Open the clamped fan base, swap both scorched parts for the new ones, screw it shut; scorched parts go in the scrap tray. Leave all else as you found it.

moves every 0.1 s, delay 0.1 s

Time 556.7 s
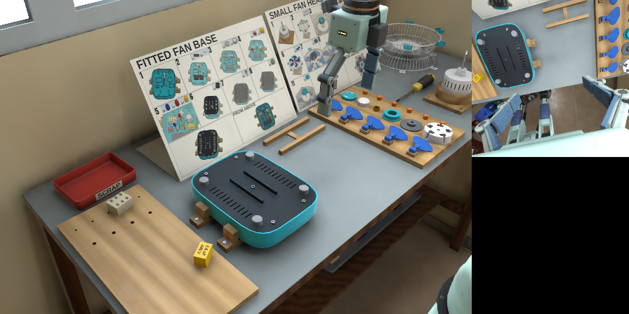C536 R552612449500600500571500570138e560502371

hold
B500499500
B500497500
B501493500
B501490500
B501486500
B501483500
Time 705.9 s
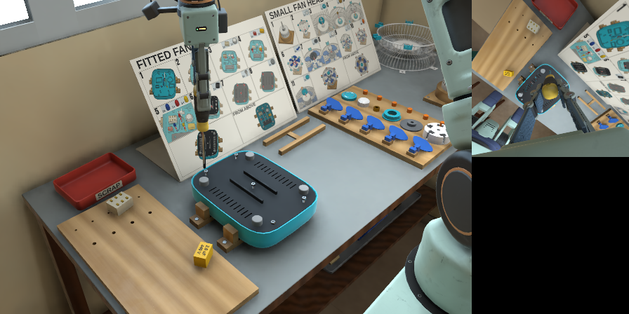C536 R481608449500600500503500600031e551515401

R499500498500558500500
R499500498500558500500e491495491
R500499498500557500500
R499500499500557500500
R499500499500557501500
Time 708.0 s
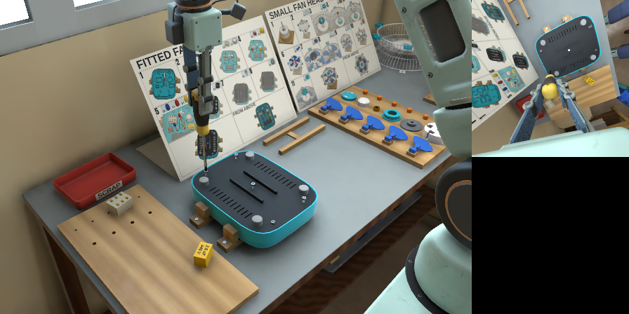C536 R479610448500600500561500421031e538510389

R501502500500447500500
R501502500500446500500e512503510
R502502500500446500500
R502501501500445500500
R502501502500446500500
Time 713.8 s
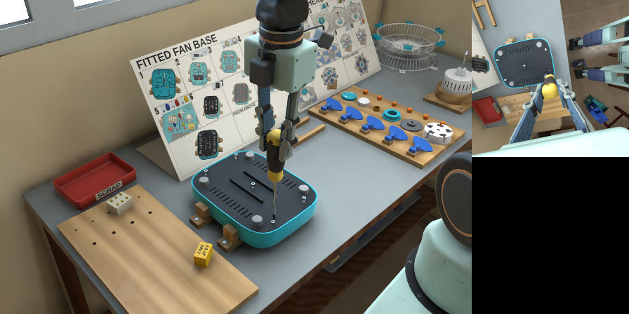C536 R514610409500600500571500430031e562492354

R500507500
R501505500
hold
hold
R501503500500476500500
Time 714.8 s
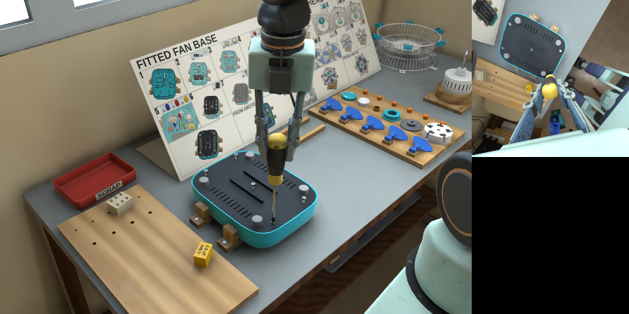C536 R514612409500600500600500499031e562492355

R501502501500441499500
R501502501500441500500
R501502501500441500500
R500502501500440500500e504500504
R500502502500440500500
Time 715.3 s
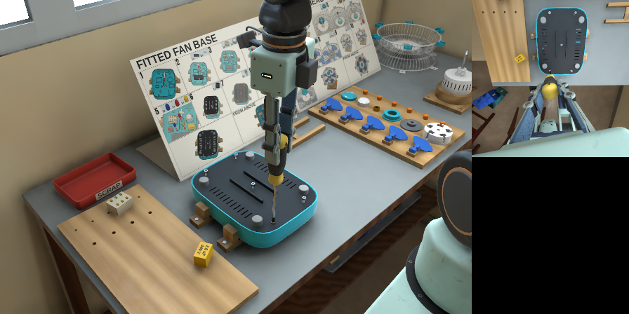C536 R515612410500600500536500593031e563492356

R501502502500441500500
R500502501500440500500
R499502501500440500500
R499502501500441500500
R499502500500440500500
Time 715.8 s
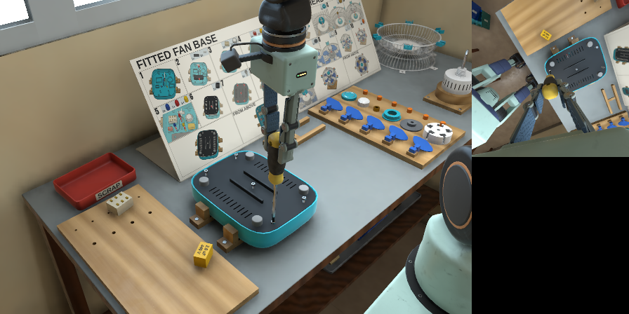C536 R515611411500600500442500581031e564492357

R499502500500440500500
R499502500500440500500
R499502500500440500500
R499501499500446500500
R499498499500466500500
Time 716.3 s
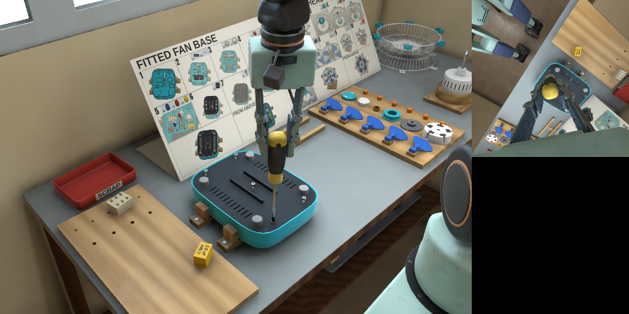C536 R514611411500600500401500484031e564492358

R500494499500490500500
R501494500500521500500
R501497501500546500500
R501500501500556500500
R501500500500558500500
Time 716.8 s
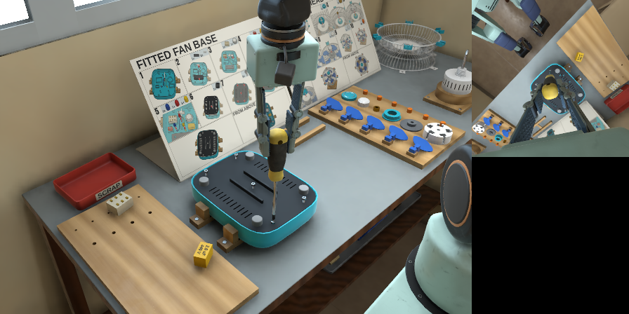C536 R515610411500600500400500500031e564492356

R501500499500557500500
R501500499500558500500
R501500499500558501500
R501499498500558501500
R501499498500558500500
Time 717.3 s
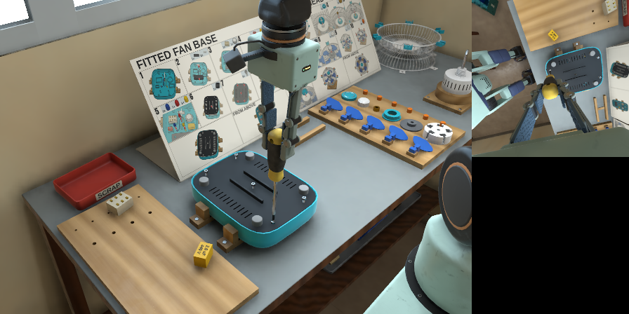C536 R515610410500600500452500588031e563491354

R500500499500559500500
R499500499500558500500
R500500499500559500500
R499500499500558501500
R499500499500558501500
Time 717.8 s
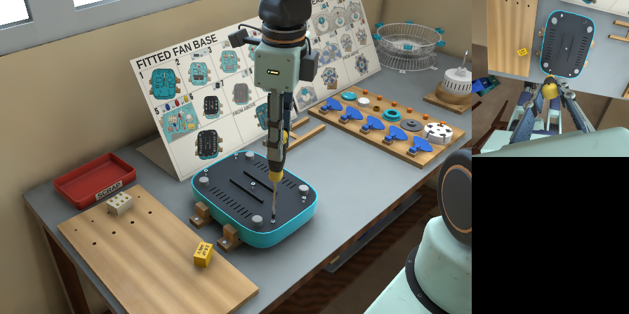C536 R515610410500600500547500589031e563491354

R499500499500558500500
R499500499500558500500
R499500500500558501500
R499500500500558501500
R498500500500559500500
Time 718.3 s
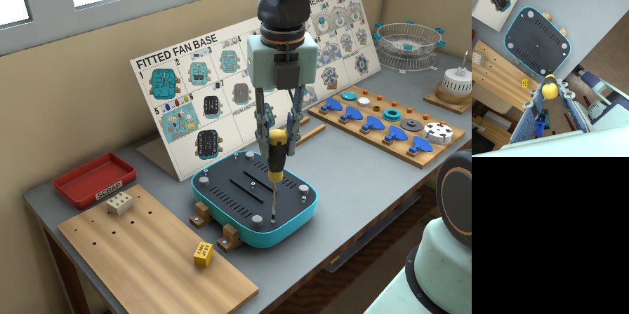C536 R514610409500600500600500501031e563491354

R498500501500559500500
R499500501500557500500
R499501501500554501500
R500504501501534501500e502501505
R500506500500512500500e502501506
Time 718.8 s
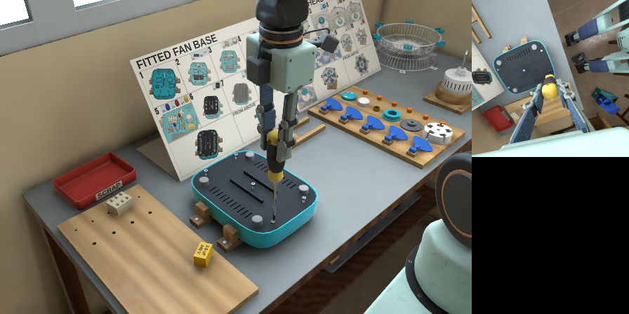C536 R514610410500600500549500413031e562492355

R501504500
hold
hold
hold
R500502499500475500500
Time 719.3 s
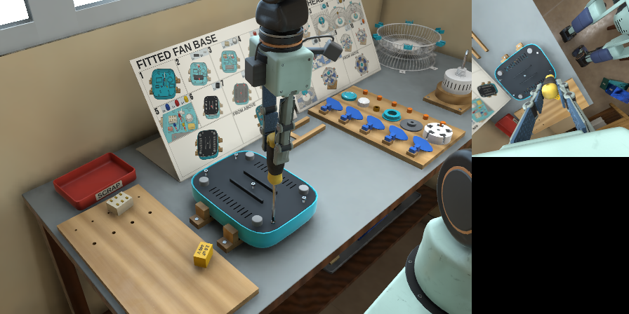C536 R514611410500600500539500408031e562492356

R500502499500451500500
R501502499500443500500
R501502499500441500500
R501502499500441500500
R501502500500440500500
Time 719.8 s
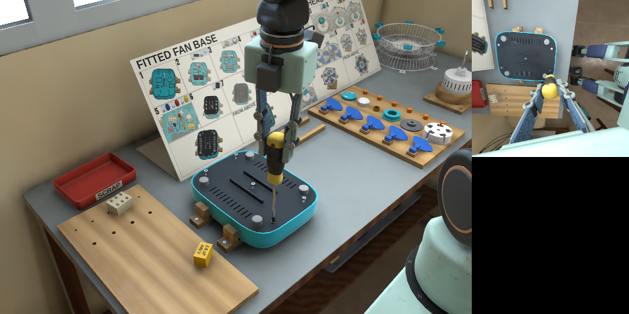C536 R514611409500600500592500461031e563492356

R501502500500440500500
R501502500500441500500
R501502500501441500500
R501502501500441500500
R500502501500441500500
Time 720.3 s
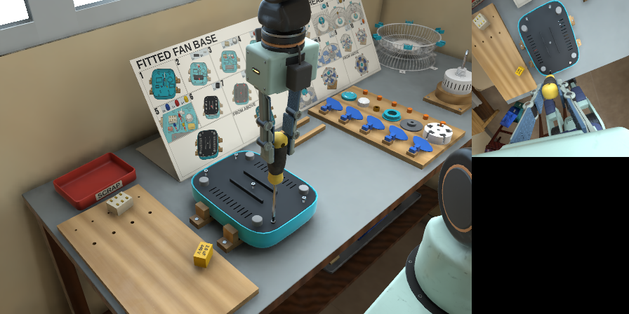C536 R515611409500600500577500563031e563492355

R500502501500442500500
R500502501500440500500e503500504
R500502501500441500500
R500502501500440500500
R499501501500441500500
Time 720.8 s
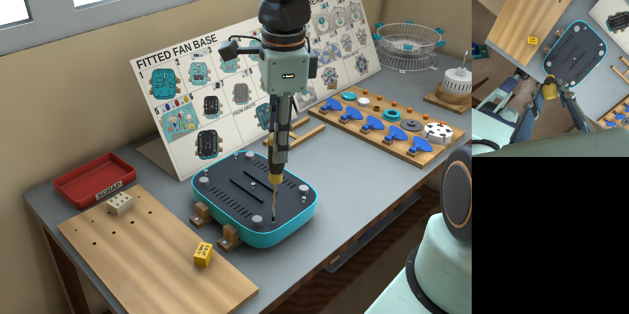C536 R515611410500600500469500595031e564492357

R499502501500441500500
R499502501500441500500
R499502500500442500500
R498501500500441500500e504501505
R499501500500440500500
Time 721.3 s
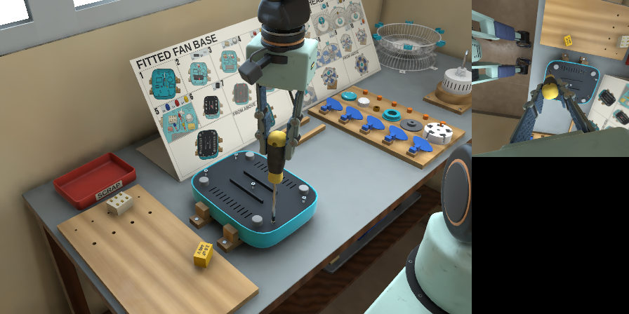C536 R515611411500600500404500529031e564492358

R499500500500444500500
R499497499500465500500
R500494499500491500500
R501495500500522500500
R501497501500546500500
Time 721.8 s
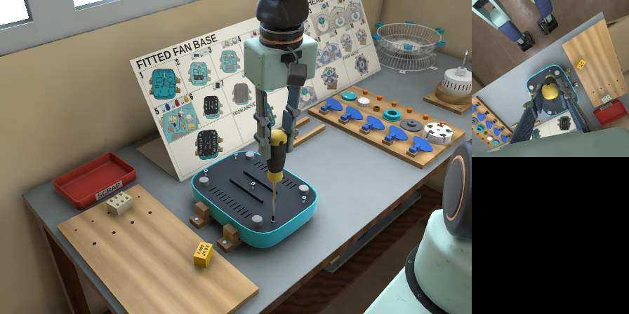C536 R514610410500600500408500461031e565492357

R501499500500557500500
R501500500500558500500
R501500499500558500500
R501500499500557500500
R501500499500558500500
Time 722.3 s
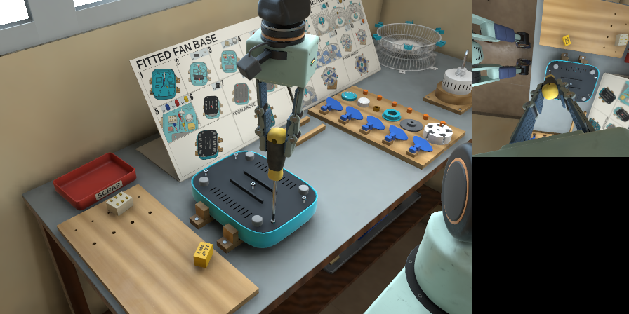C536 R515609411500600500414500551031e564492356

R501500499500557500500
R500500499500557500500
R500500499500559501500
R500500499500558501500
R500499499500558500500
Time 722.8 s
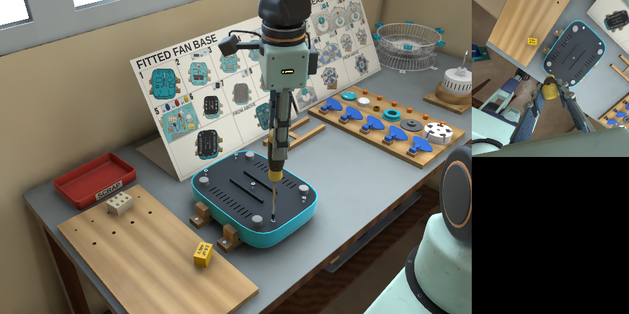C536 R515609410500600500515500599031e564491354

R500499499500558500500
R499500499500558500500
R499500499500559500500
R499500499500558500500
R499500500500559500500
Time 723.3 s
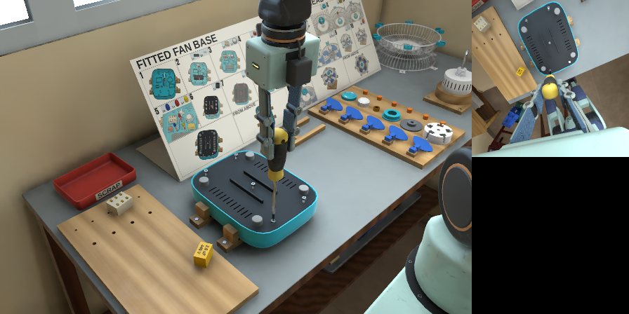C536 R515609409500600500590500543031e563491354

R499500500500559501500
R499500501500558501500
R499500500500557500500
R498501500500557500500
R499502501501555500500
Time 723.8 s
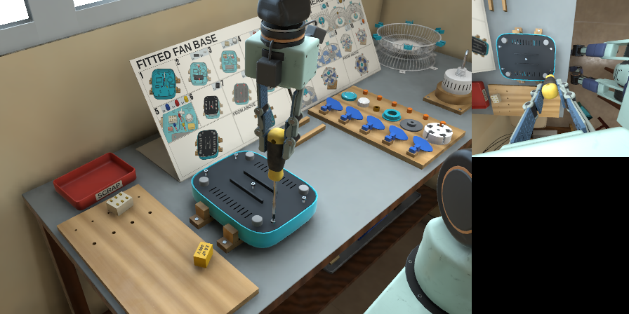C536 R514609410500600500580500440031e563492354

R500504501501535500500
R500505500500512500500e502501507
R500504500
hold
hold
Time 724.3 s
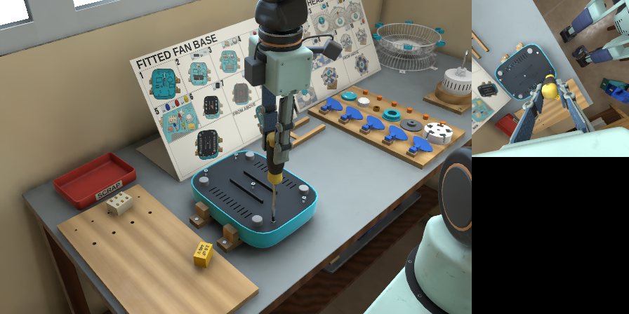C536 R514611410500600500539500408031e563492356

R500501499500476500500
R501502499500451500500
R501502499500441500500
R501502499500441499500
R501502500500442499500
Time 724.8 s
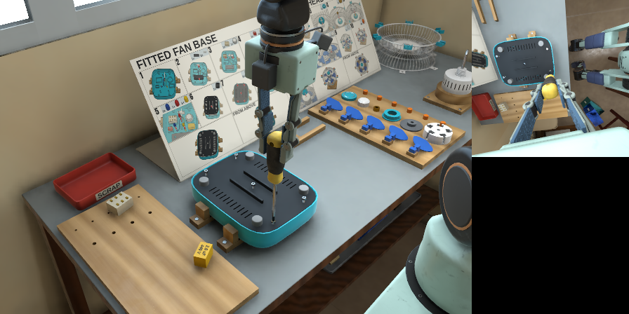C536 R514611410500600500582500443031e563492356

R501502500500440500500
R501502500500440500500
R501502500501441500500
R501502501500440500500
R501502501500441500500
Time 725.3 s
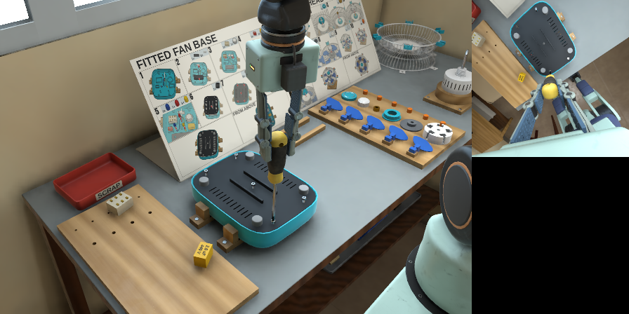C536 R515611409500600500589500545031e563492356

R500502501500440500500
R500502500501441500500e503500503
R500502501501441500500
R500502502500441500500
R499502501500441500500
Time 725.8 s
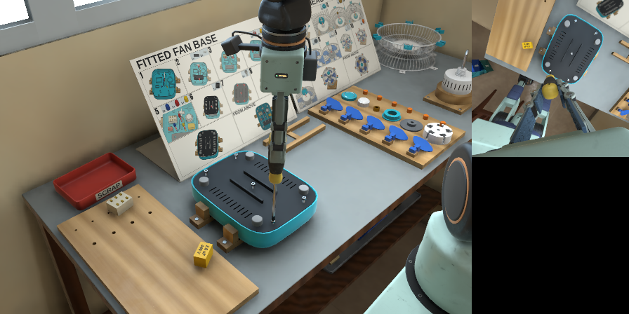C536 R515611410500600500501500600031e565492357

R499502501500441500500
R499502500500441500500
R499502500500441500500
R499502500500440500500
R499501500500441500500e506501506
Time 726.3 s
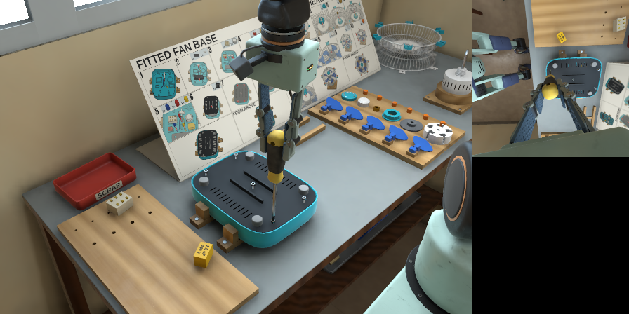C536 R515611411500600500407500538031e566492358

R499501500500442500500
R499500500500445500500
R499497500500465500500
R499494500500490500500
R500495500500522500500
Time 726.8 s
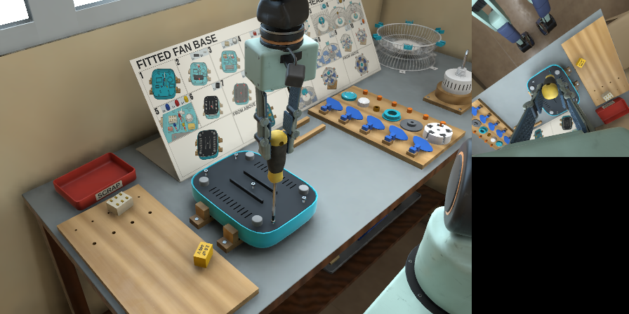C536 R514610411500600500410500457031e568492360

R501498500500546500500
R501499500500555500500
R501500499500558500500
R501500499500558500500
R501500499500558500500
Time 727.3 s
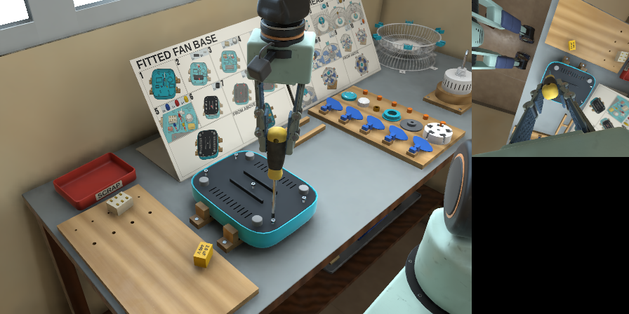C536 R514609411500600500405500531031e566492357

R501499499500558500500
R501500499500558501500
R501500499500557501500
R500500499500557500500
R499500499500559500500
